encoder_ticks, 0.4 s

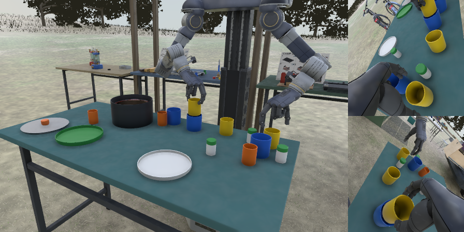R joints 43 33 -76 103 54 -78 -34, 398 -26 145, 0 -1 -100, 23 97 -1, 53, tips 15 12 124, 24 80 125, 6 79 125, -10 43 56, -22 42 51. L joints 94 47 -91 93 78 -70 -59, 404 325 105, 0 0 -100, -62 78 0, 88, tips 15 5 124, 24 -98 125, 6 -98 125, -10 -41 66, -21 -39 60. Torso joints 677. Base. Camera 1354 437 426, -81 -49 -32, -52 86 0
2543,2425,1185,3215,2667,1166,1662,53,15,12,124,24,80,125,6,79,125,-10,43,56,-22,42,51,3122,2583,1013,3103,2934,1254,1382,88,15,5,124,24,-98,125,6,-98,125,-10,-41,66,-21,-39,60,677,0,0,2048

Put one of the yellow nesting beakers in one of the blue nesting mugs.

2583,2361,1134,3149,2621,1231,1582,39,16,30,122,23,71,124,6,69,123,-10,43,56,-22,42,51,3122,2583,1013,3103,2934,1254,1382,88,15,5,124,24,-98,125,6,-98,125,-10,-41,66,-21,-39,60,677,0,0,2048
